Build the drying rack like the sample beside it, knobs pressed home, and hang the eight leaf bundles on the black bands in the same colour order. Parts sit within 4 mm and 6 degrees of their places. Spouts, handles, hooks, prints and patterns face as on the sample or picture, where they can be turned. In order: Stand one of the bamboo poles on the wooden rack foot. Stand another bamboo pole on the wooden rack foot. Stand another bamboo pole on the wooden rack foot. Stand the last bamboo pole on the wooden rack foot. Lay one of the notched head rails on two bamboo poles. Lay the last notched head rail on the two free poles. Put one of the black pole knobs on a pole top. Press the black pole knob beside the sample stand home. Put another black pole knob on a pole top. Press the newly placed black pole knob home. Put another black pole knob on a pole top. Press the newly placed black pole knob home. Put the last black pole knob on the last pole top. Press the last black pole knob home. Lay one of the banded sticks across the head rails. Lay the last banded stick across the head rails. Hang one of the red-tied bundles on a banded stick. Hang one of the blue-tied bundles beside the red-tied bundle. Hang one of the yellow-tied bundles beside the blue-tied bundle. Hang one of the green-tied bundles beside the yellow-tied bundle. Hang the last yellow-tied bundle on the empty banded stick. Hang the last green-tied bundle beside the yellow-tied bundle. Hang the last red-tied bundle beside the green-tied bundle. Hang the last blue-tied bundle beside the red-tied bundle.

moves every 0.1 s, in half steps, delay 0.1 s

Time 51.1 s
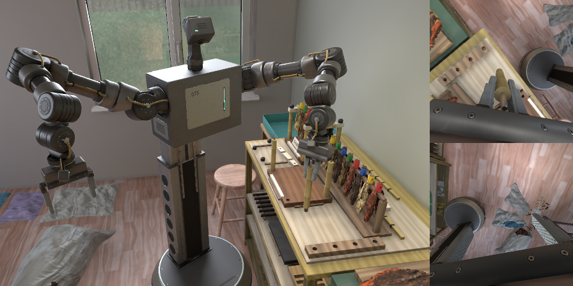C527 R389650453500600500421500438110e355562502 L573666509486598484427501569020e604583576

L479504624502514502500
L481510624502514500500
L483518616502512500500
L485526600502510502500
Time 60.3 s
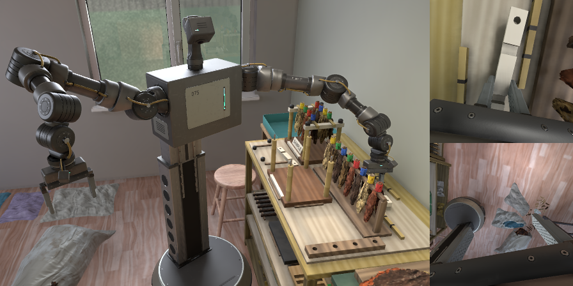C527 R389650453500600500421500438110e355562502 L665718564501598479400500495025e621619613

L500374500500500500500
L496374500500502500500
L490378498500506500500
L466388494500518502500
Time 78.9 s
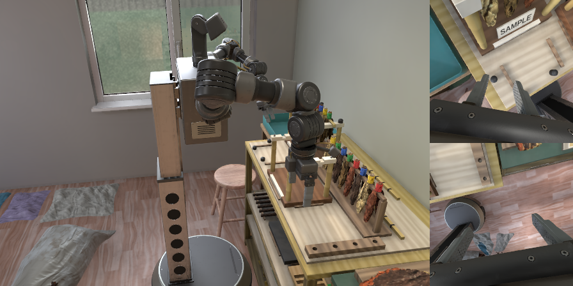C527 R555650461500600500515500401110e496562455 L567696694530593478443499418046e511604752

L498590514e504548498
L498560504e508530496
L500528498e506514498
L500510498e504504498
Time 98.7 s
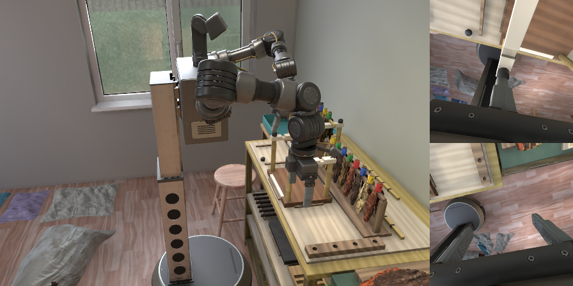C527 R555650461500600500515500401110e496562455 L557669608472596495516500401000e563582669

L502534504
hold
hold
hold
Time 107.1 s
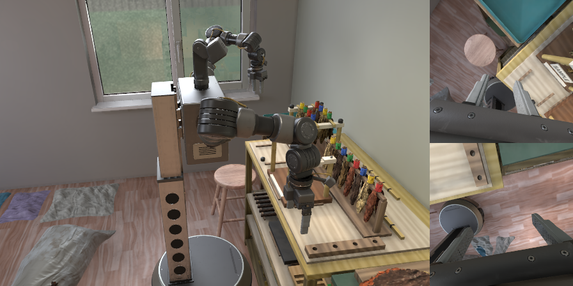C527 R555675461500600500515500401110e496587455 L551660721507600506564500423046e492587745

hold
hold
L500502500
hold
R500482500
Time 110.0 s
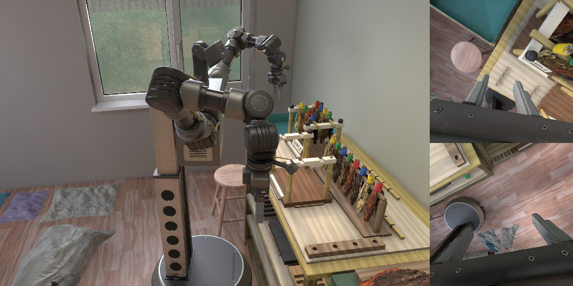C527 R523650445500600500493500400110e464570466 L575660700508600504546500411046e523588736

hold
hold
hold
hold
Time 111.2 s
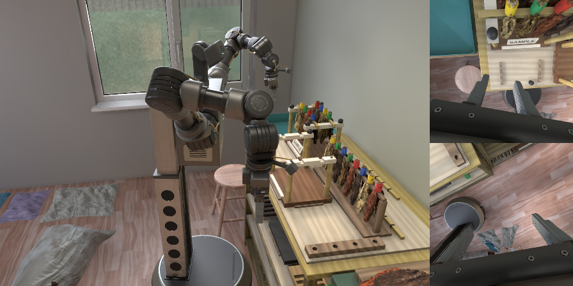C527 R523650445500600500493500400110e464570466 L571660686519598496477500403046e521589738

L476500436492590490500e502534520
L474500436490590492500
L474502436488590492500
L472504436486588494500
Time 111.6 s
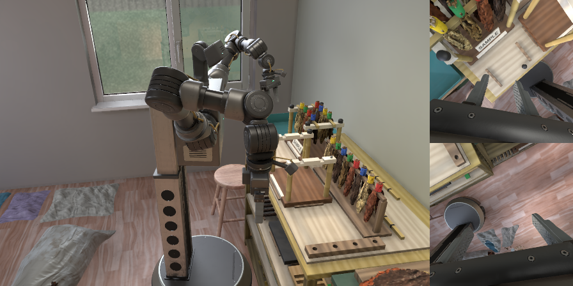C527 R523650445500600500493500400110e464570466 L566660672518596478423500437046e520594741

L470512436486590496500e522510496
L470520438486590498500e534506488
L470536440484590500500e550508478
L468552442486588504500e568510467
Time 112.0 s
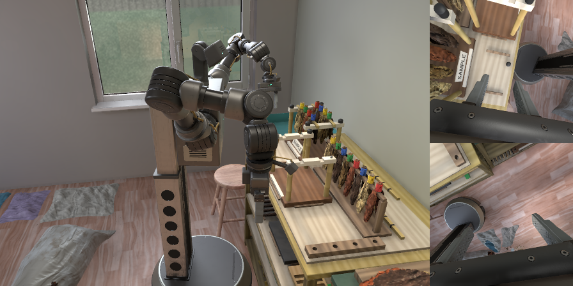C527 R523650445500600500493500400110e464570466 L559662659501593462400500496046e525597740

L468576446486586506500e586516453
L470598450488578506500e598526441
L476616460490564504500e598542441
L482626472494548504500e592556441
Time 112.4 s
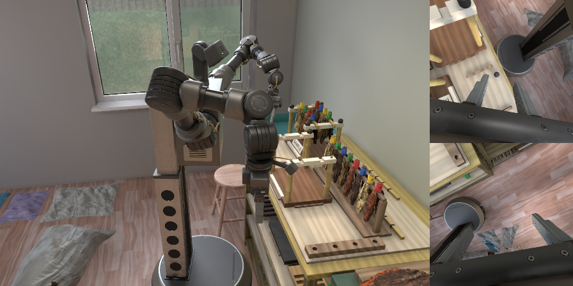C527 R523650445500600500493500400110e464570466 L553677648474588461416499555046e542600731

L488626484496530502500e574568453
L492618492498518502500e558580468
L496594498e536578486
L498566500500504500500e520562496
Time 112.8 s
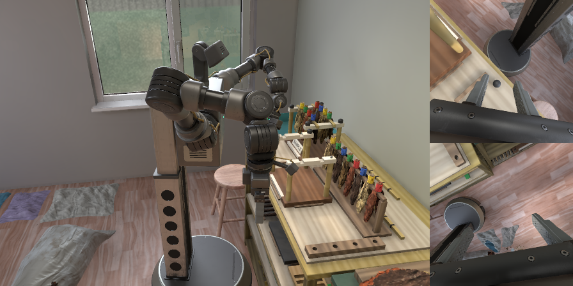C527 R523650445500600500493500400110e464570466 L550703643462586467433499574046e559614720

L498532502e508528498
L498510500500500498500
hold
hold
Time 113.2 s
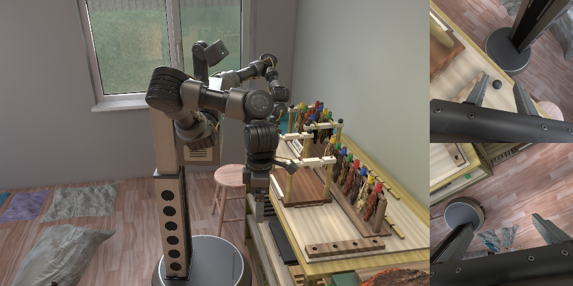C527 R523650445500600500493500400110e464569466 L549712643461586467435500576046e561621719

hold
hold
L504516502
L506534502
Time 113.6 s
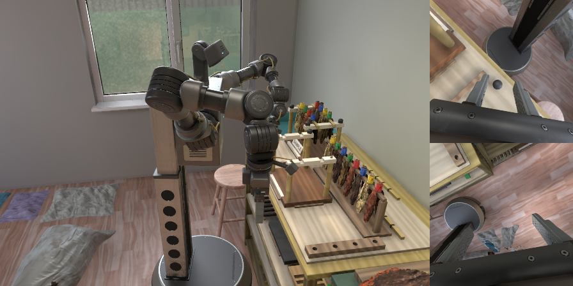C527 R523650445500600500493500400110e464570466 L550712643462586467434500575046e561621720

L506552502
L504558502500498498500
L502550502
L500534500
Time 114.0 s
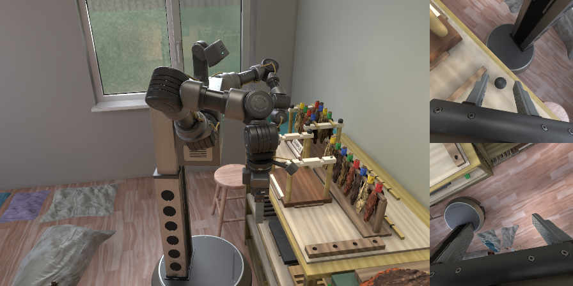C527 R523650445500600500493500400110e464570466 L551723644462587467434500575046e563628718

L500516500
L500506500
hold
L500500500500500500460
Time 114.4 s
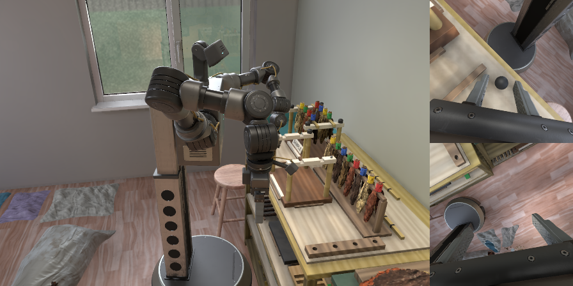C527 R523650445500600500493500400110e464570466 L551726644463587467434500575046e564632718

L500498500500500500460
L500498500500500500460
L500500500500500500470
hold
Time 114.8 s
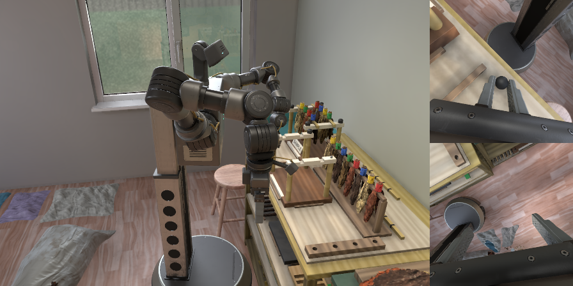C527 R523650445500600500493500400110e464570466 L551726644463587467434500575023e564631718

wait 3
L500478500
L500450500
L502416496e486438510
L502390492e482420506
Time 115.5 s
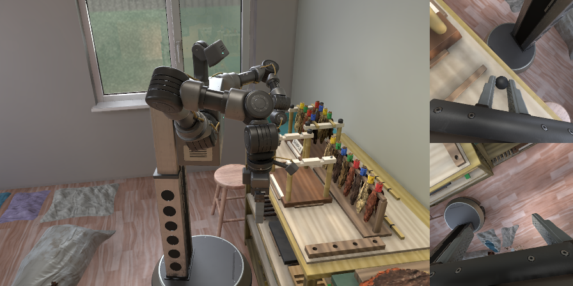C527 R523650445500600500493500400110e464570466 L551721644463587467434500575023e563628719

L502374484e478414506
L504374476500498502500e480422496
L506376464e484422488
L508380454500498502500e490426476
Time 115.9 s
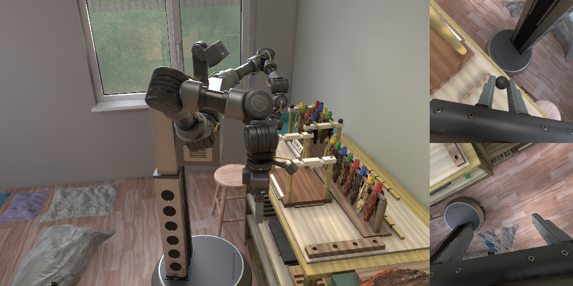C527 R523650445500600500493500400110e464570466 L552697641464587466433501574023e559612720

L510386438500496502500e498432460
L513396422500494500500e506438448
L515414404500492500500e517448432
L517430392498492502500e527460418
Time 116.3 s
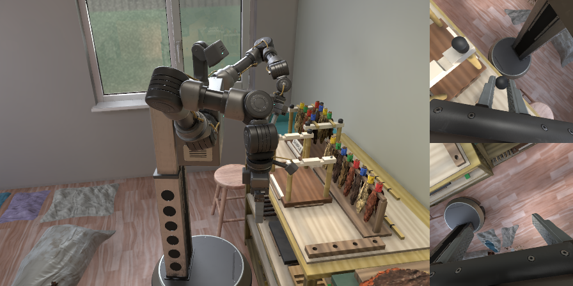C527 R523650445500600500493500400110e464570466 L554673628464587466431500572023e558597712

L519450382498492502500e533470406
L521466374498490500500e535480396
L521484372498488500500e535492390
L521494370498488500500
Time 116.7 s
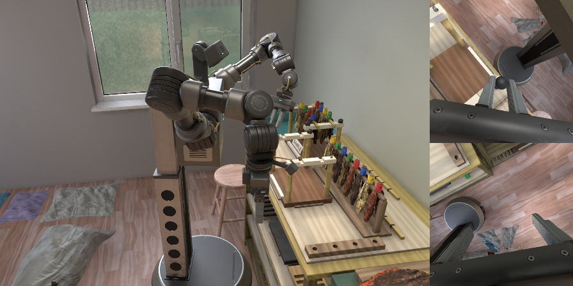C527 R523650445500600500493500400110e464570466 L558661604466587464427499568023e564590693

L521500370498490500500
L523502370498490500500
L523504370498490498500
L523506372500488498500
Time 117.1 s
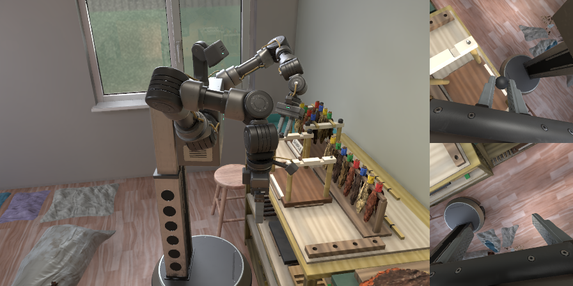C527 R523650445500600500493500400110e464570466 L562661577468586461422499562023e570590668

L519510382500490500500
L517514400498492500500
L514516436498494498500
L508518470
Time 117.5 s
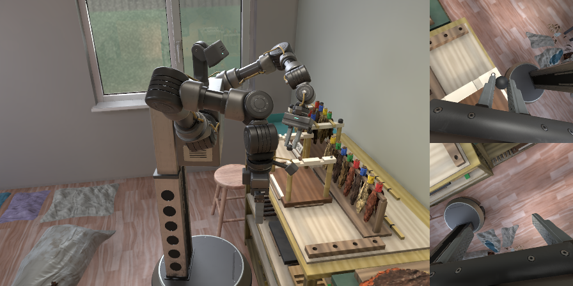C527 R523650444500600500493500400110e464570466 L566662553470586459418499557023e570593645

L504512492
hold
hold
hold
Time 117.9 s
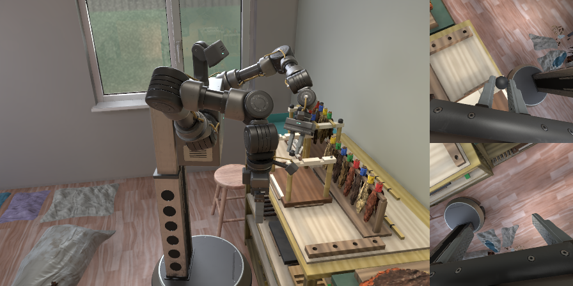C527 R523650445500600500493500400110e464570466 L567665549472586458417500556023e570595641

L500510502500498500500
L498520506
L498526506
L500524504
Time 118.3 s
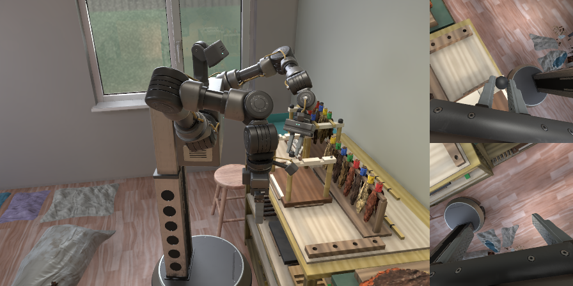C527 R523650445500600500493500400110e464570466 L567667549472586458417500555023e571596641

L500520502
L500518500
hold
hold
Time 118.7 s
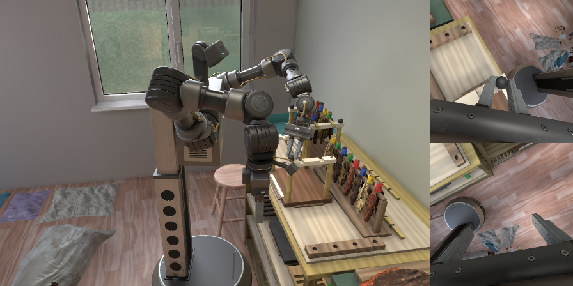C527 R523650445500600500493500400110e464570466 L567671549472586458417500555023e572599641

hold
hold
L500500500500500498515
hold
L500500500500500500500
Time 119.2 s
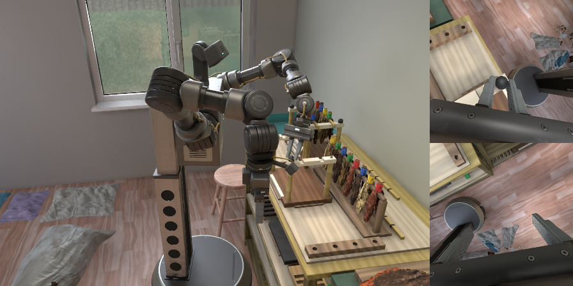C527 R523650445500600500493500400110e464570466 L567672549473587458417500555024e572599641

hold
L500498502
L500488502
L500476500
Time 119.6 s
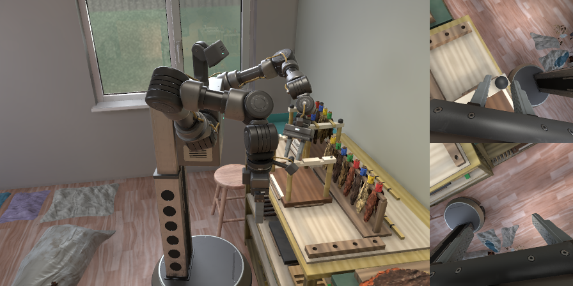C527 R523650445500600500493500400110e464570466 L567671549472587458417500555038e572599641

L496476496500500498500
L494482496
L496492496
hold
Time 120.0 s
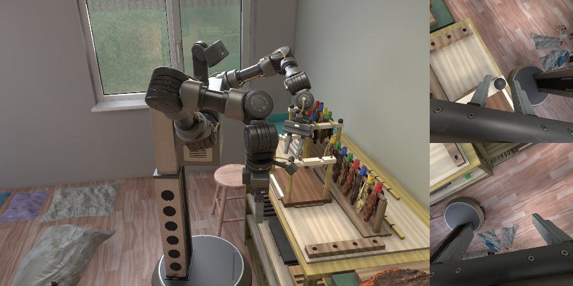C527 R523650445500600500493500400110e464570466 L566667549473587458417501555038e571596641

L500500500
L500500500500500500462
hold
hold
hold
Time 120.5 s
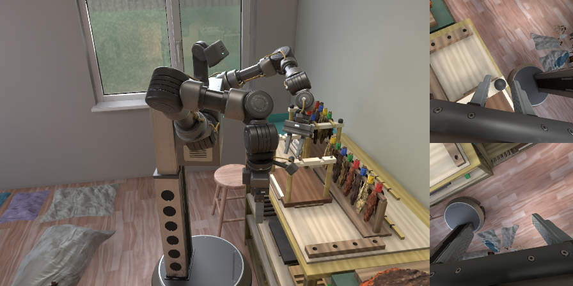C527 R523650445500600500493500400110e464570466 L566667548473587458417501555037e570596641

hold
hold
hold
L498510502
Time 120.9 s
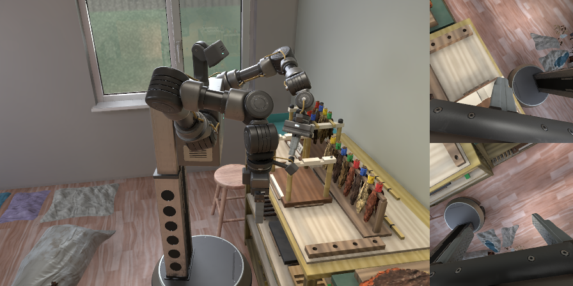C527 R523650445500600500493500400110e464570466 L566667548473587458417501555000e570596641

L500520502
L502524502
L502528502
L504536502
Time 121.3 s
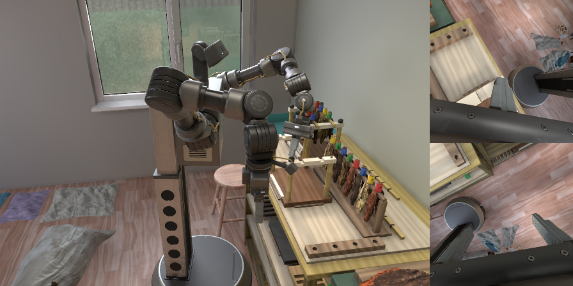C527 R523650445500600500493500400110e464570466 L566669549473586458417501555000e571597641

L506544502
hold
L504546500
hold
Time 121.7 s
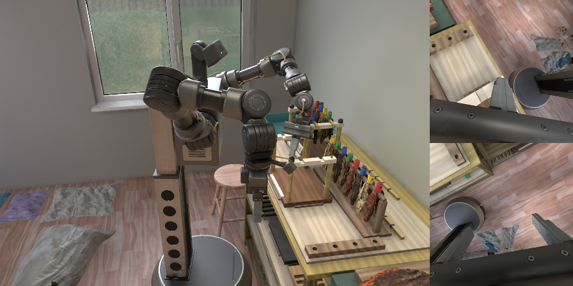C527 R522650445500600500493500400110e464570466 L566669549473586456417502556000e572598642

hold
hold
L500520502
L500494500508498500540
L500468498504500500540
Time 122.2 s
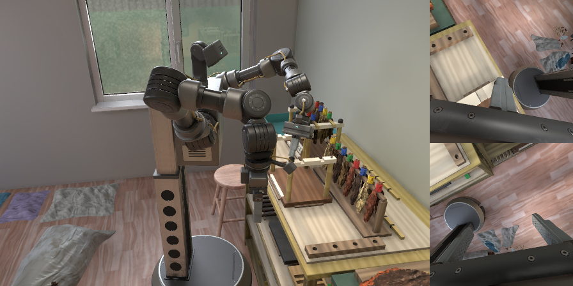C527 R522650445500600500493500400110e464570466 L566669549473586457417502555000e572598642

L498450498502500498540
L496460502500500498530
hold
hold
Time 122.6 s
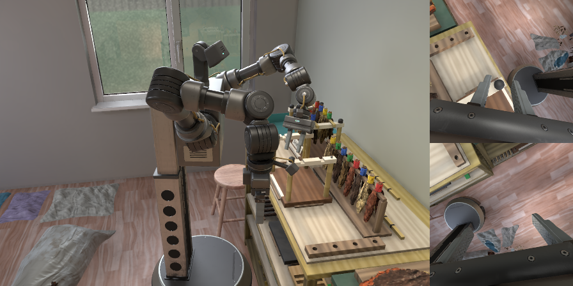C527 R523650445500600500493500400110e464570466 L566661548473587458417501555045e569593641

hold
hold
hold
hold
